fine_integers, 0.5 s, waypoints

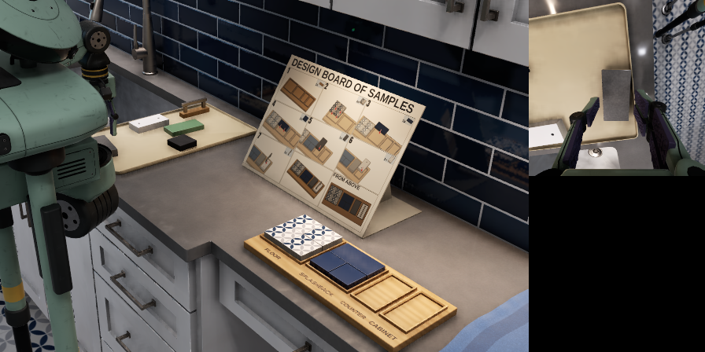R 442 348 974, 0 1 -100, -99 15 0, 56. Base. Camera -259 -1144 1681, 57 68 -46, 77 -63 3
44218,34847,97366,-20454,23823,95,5626,0,0,0

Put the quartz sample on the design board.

44218,34847,94566,-20438,23817,93,5632,-3,-30,-3
